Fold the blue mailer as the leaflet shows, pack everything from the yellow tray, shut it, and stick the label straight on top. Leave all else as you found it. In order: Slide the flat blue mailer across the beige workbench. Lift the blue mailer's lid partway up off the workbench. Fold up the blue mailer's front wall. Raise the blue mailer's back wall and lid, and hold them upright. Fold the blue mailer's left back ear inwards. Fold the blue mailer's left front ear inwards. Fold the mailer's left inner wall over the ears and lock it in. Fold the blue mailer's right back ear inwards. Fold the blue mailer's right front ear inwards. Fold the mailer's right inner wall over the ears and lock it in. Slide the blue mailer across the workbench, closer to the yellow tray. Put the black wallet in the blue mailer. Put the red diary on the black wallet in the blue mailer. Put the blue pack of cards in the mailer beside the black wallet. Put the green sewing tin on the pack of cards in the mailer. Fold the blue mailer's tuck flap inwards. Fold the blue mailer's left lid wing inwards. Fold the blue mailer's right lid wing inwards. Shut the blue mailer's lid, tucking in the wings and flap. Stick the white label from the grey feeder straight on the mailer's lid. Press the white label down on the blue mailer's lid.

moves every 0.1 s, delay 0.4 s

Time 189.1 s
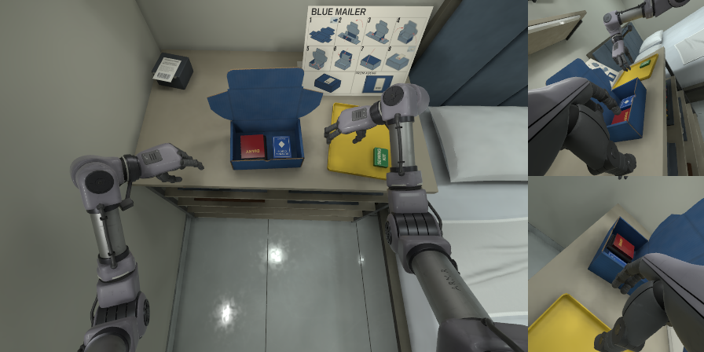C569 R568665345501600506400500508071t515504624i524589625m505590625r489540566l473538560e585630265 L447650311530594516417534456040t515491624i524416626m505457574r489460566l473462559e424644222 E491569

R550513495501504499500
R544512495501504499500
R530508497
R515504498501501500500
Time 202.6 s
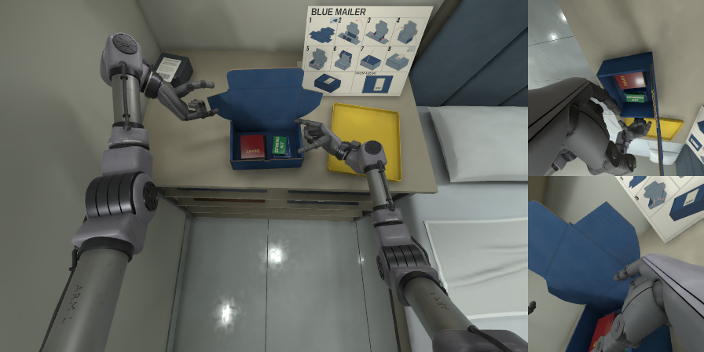C569 R530667350400507495496510599070t515488623i526605625m505543578r489540566l473537559e580642248 L464630357596511527496413550040t515491624i524416626m505457574r489460566l473462559e438599276 E491569

R499514501 L509501517507493501500
R500513501 L513500518506494501500
R499512500 L520499521505495501500
R500508500 L525500517
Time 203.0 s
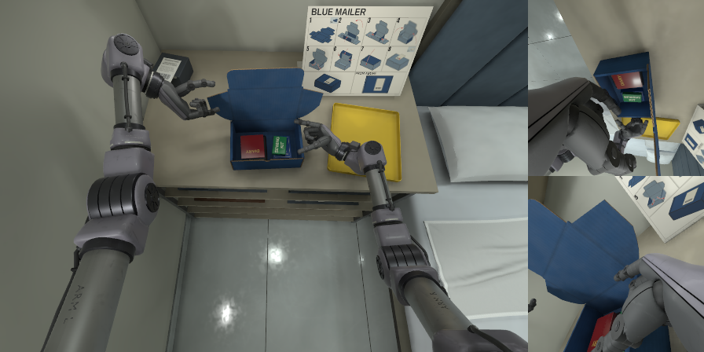C569 R530668350400507495496509599071t515488623i526605625m505543574r489540566l473537559e580642249 L465630359595511530495412547040t515491624i524416626m505457574r489460566l473462559e439600276 E491569

R500504500500500500500 L527500509499500500500
Rt499500500i500501500 L521501503498501500500
hold
hold
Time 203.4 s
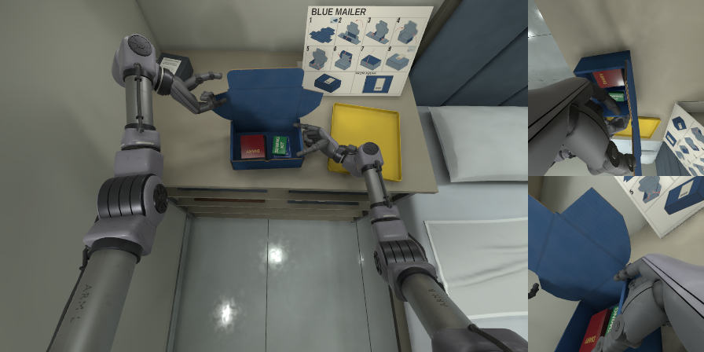C569 R530673350400507495496509599071t515488623i526605625m505543574r489540566l473537559e579641251 L471630367592509539493408538040t515491624i524416626m505457574r489460566l473462559e443599276 E491569

Rt498501500i500502499 L500500499
Rt497501500
Rt497501500
Ri500503499
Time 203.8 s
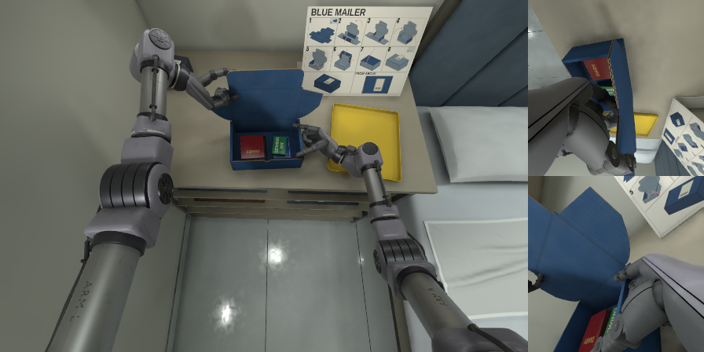C569 R530674350400507495496509600072t517487623i526604625m505543574r489540566l473537559e578641251 L479630369592509539493408539040t515492624i524416626m505457574r489460566l473462559e447593279 E491569

Rt497501500
hold
Ri500503499 L500501500504503500500
Rt496500500 L499502499509507501500
L499503498514508501500t499499500
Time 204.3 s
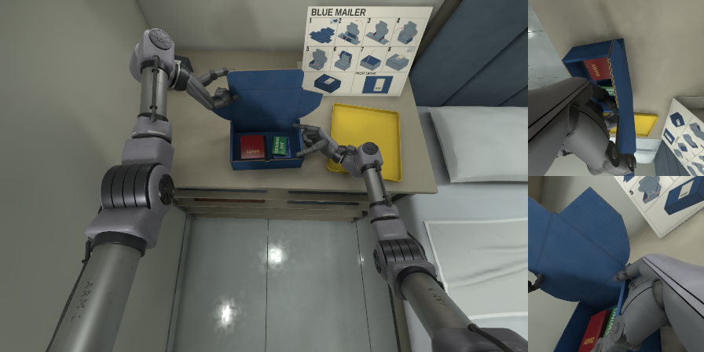C569 R530674350400507496496509600071t516487623i526604625m505543574r489540566l473537559e578641251 L479630369592509539493408539040t515492624i524416626m505457574r489460566l473462559e447594279 E491569

L500504496516507501500
L500505494517504501500
L500505494518502501500i500499500
Rt496501500 L500506494519500501500t498497500i500498500
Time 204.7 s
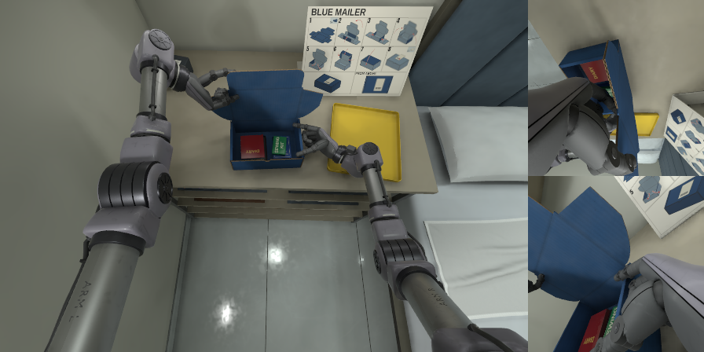C569 R530674350400507495496509600071t516488623i526605625m505543574r489540566l473537559e578641251 L479631369594507534496405532040t516492624i524416626m505457574r489460566l473462559e447593279 E491569

L500506494520500500500
L500508493520499500500t496495500i500496500
L500509493521499501500
L500512494521499501500t496494500i501494500
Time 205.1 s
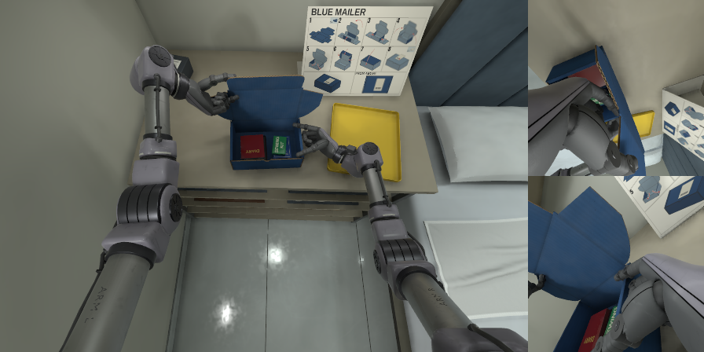C569 R530674350400507495496509600072t516488623i526605625m505543574r489540566l473537559e578641251 L479632367596501529498400509041t517494624i524418626m505457574r489460566l473462559e448606274 E491569

L500515495520500500500t496494500i501492500
L500519494518500500500t496494500i501491500
L500523494516499500500i501492500
Rt495501499 L500527494511499500500i501493500
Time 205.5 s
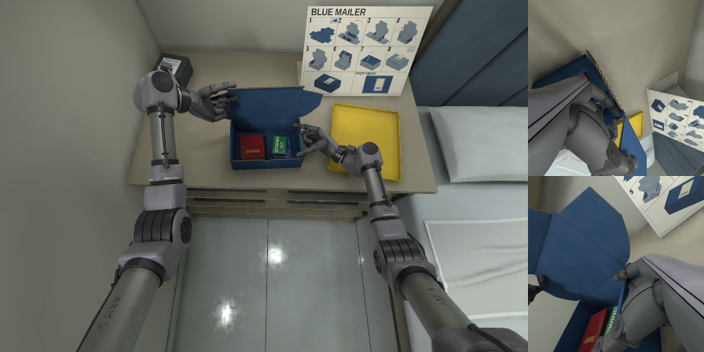C569 R530674350400507495496509600072t516488623i526605625m505543574r489540566l473537559e578641251 L479634364596494528499402482039t516493624i523421625m505457574r489460566l473462559e449619265 E491569

L500529495t497493501
L500523496t499494500i500502500
L499511498t501488500i499511499m500500498r500500498l500500499
L497490500497500500500t502476498i498523497m500500497r500500497l500500497
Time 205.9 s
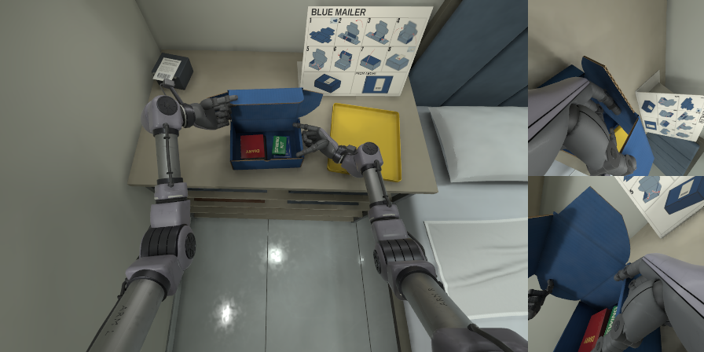C569 R530674350400507495496509600072t516488623i526605625m505543574r489540566l473537559e578641251 L479640362596488526500408460042t515493624i524416626m505457574r489460566l473462559e450627258 E491569

Rt496500500 L493471502492500500500t503464493i498532492m500500497r500500497
L487468502487500500500t500503500i501491501m500500502r500500502l500501501
Rt496501500 L480478499484500500500t500516500
L472492497490502502500t499525501i502476504
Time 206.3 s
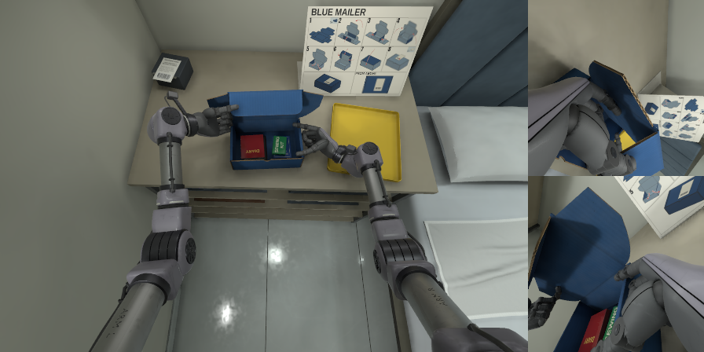C569 R530673350400507495496509600069t515490623i526605625m505543574r489540566l473537559e578641251 L479646361596487526499409458038t514492625i523421625m505457573r489460565l473462559e450630255 E491569

L466502495501506504500t500516499
Rt496502500 L466509495511507505500t500503500
L468511495517507505500t500497501
Rt496502500i500501500 L470513495519506506500t500494501
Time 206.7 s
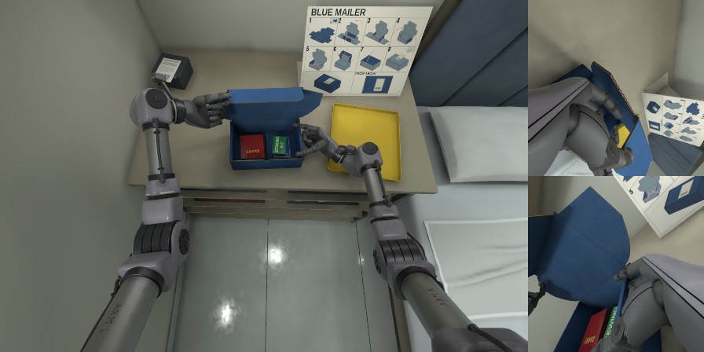C569 R530673350400507495496509600069t515490623i526605625m505543574r489540566l473537559e578641251 L474636362596491528499404472028t515484624i523425626m505457573r489460566l473463558e447625259 E491569

L470513495519505506500t500496500
L470514498519505506500
L472515501518505506500
L481515511513503504500
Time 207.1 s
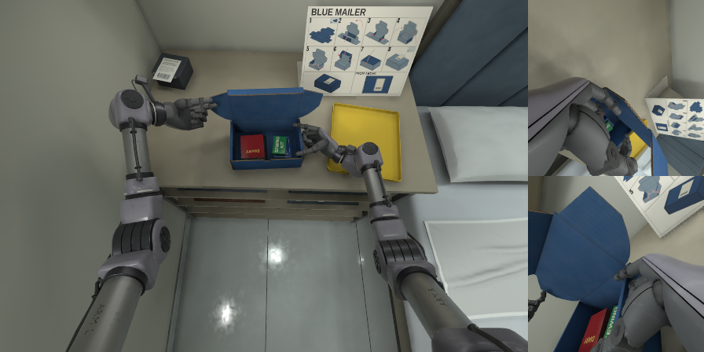C569 R530673350400507495496509600068t515491623i526605624m505543574r489540566l473537559e578641251 L460640359598495518503409459043t515494624i524416626m505457574r489460566l473463559e437624260 E491569

L492515520507500502500
L499513524503499501500
L501509515
Rt496501500 L500504505500499501500
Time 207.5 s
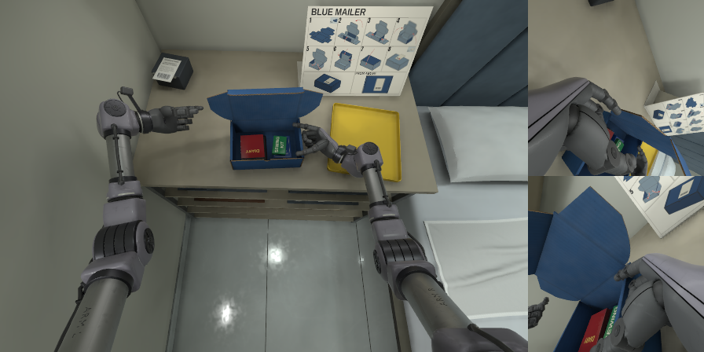C569 R530673350400507495496509599068t515492623i526605625m505543574r489540566l473537559e578641251 L448645359599500510506423437040t515491624i524416626m505457574r489460566l473463559e429623258 E491569

hold
hold
hold
L516501499497502500500
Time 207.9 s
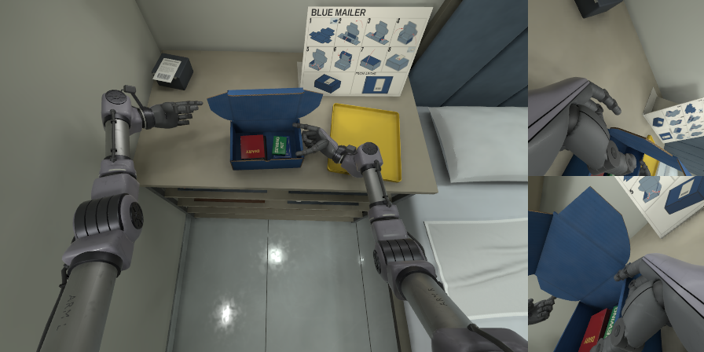C569 R530674350400507495496509600068t515491623i526605625m505543574r489540566l473537559e578641251 L447649366599500511507426433040t515491624i524416626m505457574r489460566l473463559e428609268 E491569

L529501498495504499500
L531500490494506499500
Rt497501500 L519500480494506499500
L510503472495505500500
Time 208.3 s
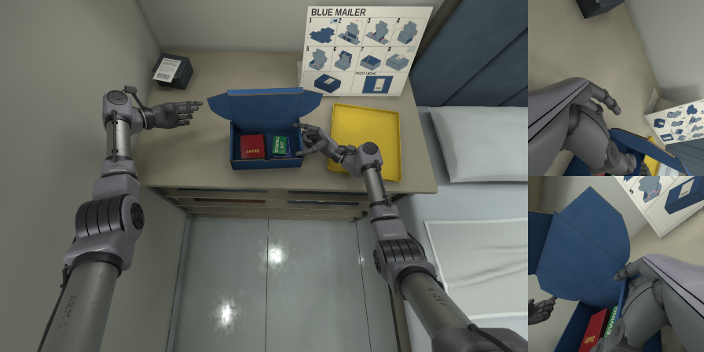C569 R530673350400507495496509599068t515492623i526605624m505543574r489540566l473537559e578641251 L447650366599501511508426433040t515491624i524416626m505457574r489460566l473463559e428609268 E491569

L510503470496504500500
Ri500500499 L514503472495505499500
L520502476495506499500
L526499485495506499500i500502500
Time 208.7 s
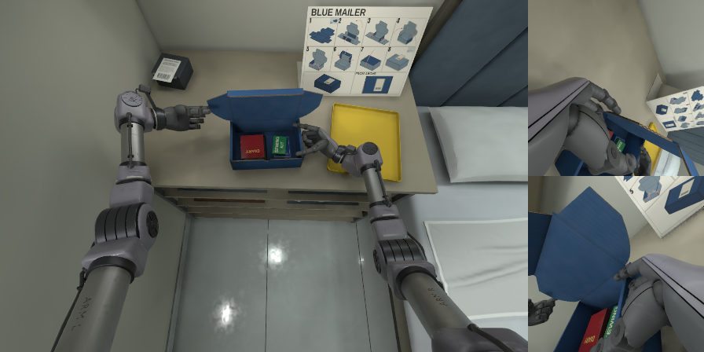C569 R530673350400507495496509599068t515492623i526605624m505543574r489540566l473537559e578641251 L458650361600500504503421439040t515491624i524416626m505457574r489460566l473463559e433615266 E491569

L530496492495506499500
Ri500501500 L531495499495505499500
Ri500499501 L528496504496505500500i500503499
Ri500497501 L519497504i500503499
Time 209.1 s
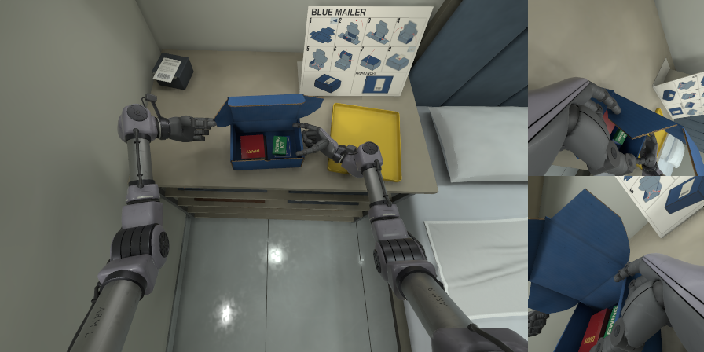C569 R530673350400507495495509599066t515492623i526603624m505543574r489540566l473537559e579641252 L463651351600501498499417444041t515491624i524414626m505457574r489460566l473463559e436626257 E491569

Ri500495502 L505499501i500502500
R500504498i500495502 L486503492501498500500
Ri500495501 L470505485503496500500
L465507479504496499500
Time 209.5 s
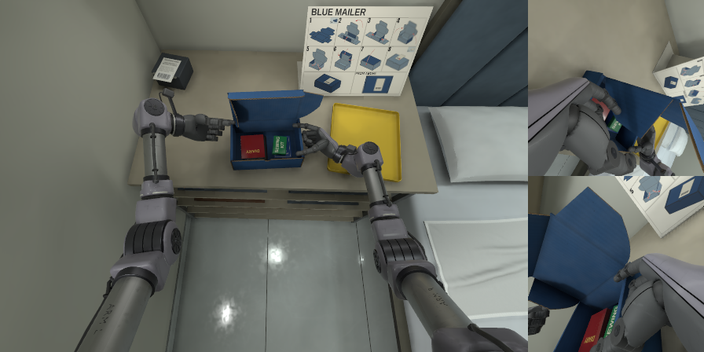C569 R530673350400507495496509599066t515492623i526602625m505543574r489540566l473537559e578641252 L475649350600500491496414450040t515491624i524417625m505457574r489460566l473463559e443625259 E491569

L468506479503497499500i500499500
L480504486
Ri500497501 L492501494501500500500i500499500
Ri500496501 Li500499500
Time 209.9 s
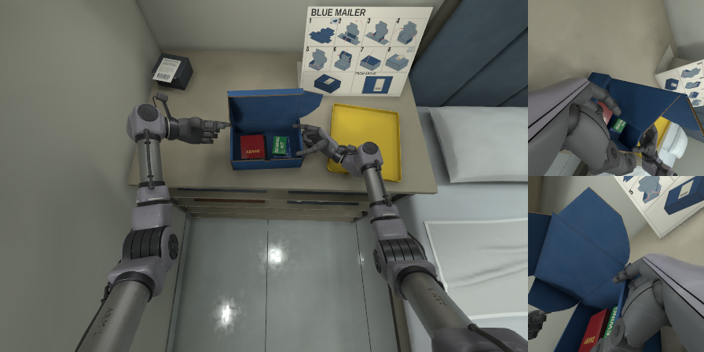C569 R530673350400507495496509600065t515491623i525599626m505543574r489540566l473537559e578641252 L468650347600501494498415448039t515491624i524418625m505457574r489460566l473463559e441628256 E491569

hold
Ri500496501
Ri500496501
hold
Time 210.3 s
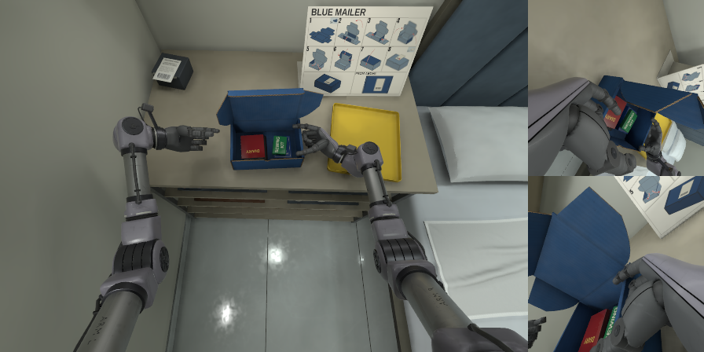C569 R530673350400507495496509600065t515491623i525598626m505543574r489540566l473537559e578641252 L461651342600500496498416445039t515491624i524417625m505457574r489460566l473463559e435632250 E491569

R503498498499500500500t499509502 L501502499503500500500
R509487499497501500500t499512502i499495500 L504506500509499501500
R516479501494501499500t500514501i499494499 L508510499514499501500
R519478505489502497500t501511500i500494499 L511511500517499501500
R518482509486503496500i499493499 L512512500519499501500
R516485509485503497500t500502500i500498500 L511512500519499501500
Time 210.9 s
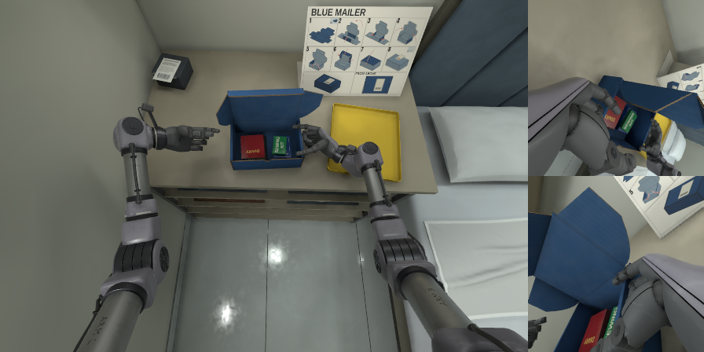C569 R530673350400507495496509599062t515492623i525595627m505543574r489540566l473537559e579641251 L461651343600500496498417444040t515491624i524416625m505457574r489460566l473463559e435633249 E491569

R517485508484503497500t500501500i500497500 L511512499519499501500
R518485509484503496500t500512499i499489499m500500499r500500499l500500499 L511512500519499502500
R518484509484503496500t500499500i500501500m500501500r500500499l500500501 L511512500520498502500
R517485509484503496500t500499500i500499500m500501500r500500499 L511512500519498501500
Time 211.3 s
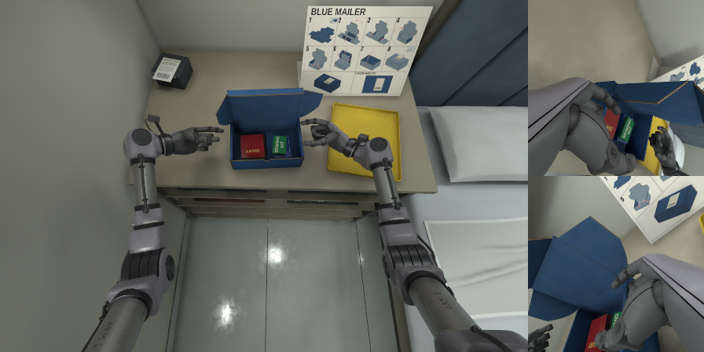C569 R536666351401510497499521598044t515507625i524588626m505543574r489540566l473537559e583641249 L464655343600502497500429429040t515491624i524416625m505457574r489460566l473463559e437637245 E491569

R517486508484503497500i501504500m500500501r500500501l500500501 L511512500519499501500
R517485509484503496500r500500501 L511512500519499501500
R517485511484503496500 L509515500518499501500
R515486514485503496500 L507521500514499501500
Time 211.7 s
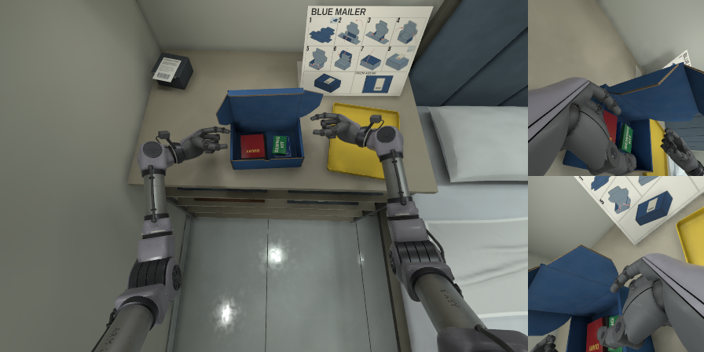C569 R544659356401515498505544590033t515514624i523580626m505544574r489540566l473537559e587639251 L470660343600506500502455411040t515491624i524416625m505457574r489460566l473463559e440640240 E491569

R512489520488502497500 L504523500510499501500
R504494528494501499500 L502518500
R499497527 L500513500
R497500515
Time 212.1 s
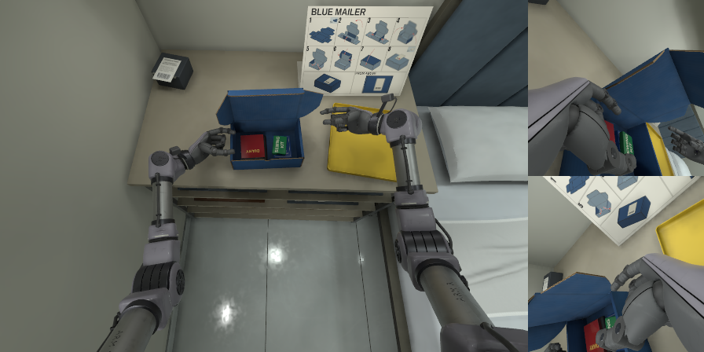C569 R551654359402519499512563577040t515509625i524583626m505544575r489540566l473537560e589634257 L474666343600506503504479402040t515491624i524416625m505457574r489460566l473463559e442641239 E491569

R499501504500500499500
L500503498i500498500
Lt498499500
R493500499 Lt498499500
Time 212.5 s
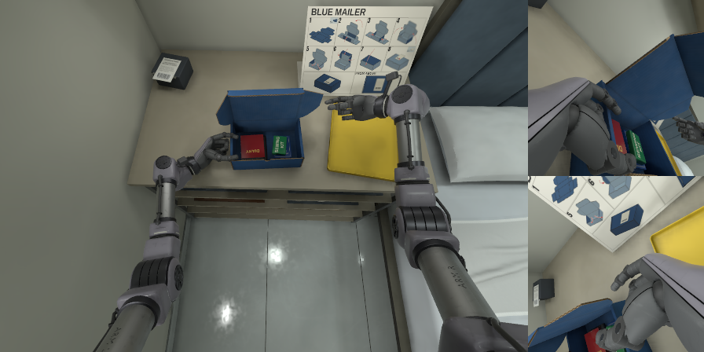C569 R554650369402521499514571569040t515509625i524584626m505544575r489540566l473537560e585627269 L475673343600507504505489401040t516492624i524417625m505457574r489460566l473463559e441639241 E491569

R478500497
R471501491 Lt497498500i500498500
R477501482
R489502473
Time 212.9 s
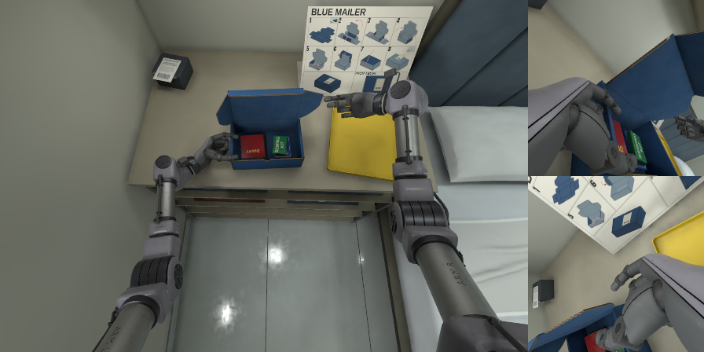C569 R554651370402522499515571569040t515509625i524584626m505544575r489540566l473537560e584626271 L475673343600507504505489401040t516492624i524417625m505457574r489460566l473463559e441639241 E491569

R495503469
R492504470 Li500498500
R486503472 Lt497498500
R478501477
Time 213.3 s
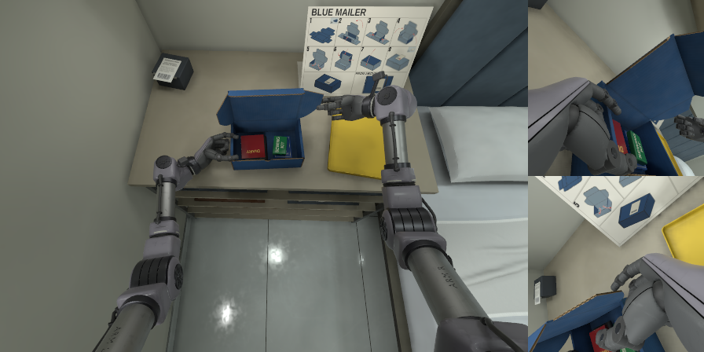C569 R545651367402522499515571569040t515509625i524584626m505544575r489540566l473537560e580631267 L475673343600507504505489401040t516492624i524417626m505457574r489460566l473463559e441639241 E491569

R472499483i500497500 Li500498500
R469498490
R469497497i500496500 Lt496498500i500498500
R474497501
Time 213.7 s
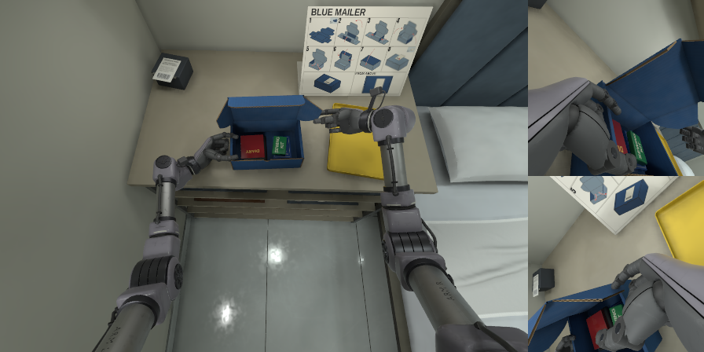C569 R542652355403523499516570569041t515509625i524586625m505544575r489540566l473537560e582638255 L475673343600507504505489401040t516492624i524416626m505457574r489460566l473463559e441639241 E491569

R485497502
R503500500i500497501
R522503498
R535504498
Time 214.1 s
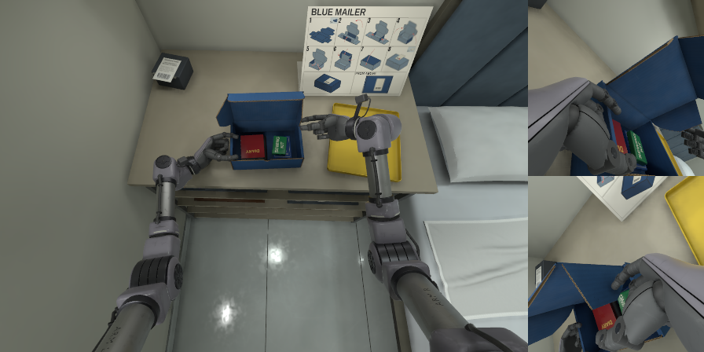C569 R532651350403522499516570569041t515509625i524586625m505544575r489540566l473537560e574642252 L475673343600507504505489401040t516491624i524416626m505457574r489460566l473463559e441639241 E491569

R538504500i500501500
R530503502
R517502502i500502500
hold
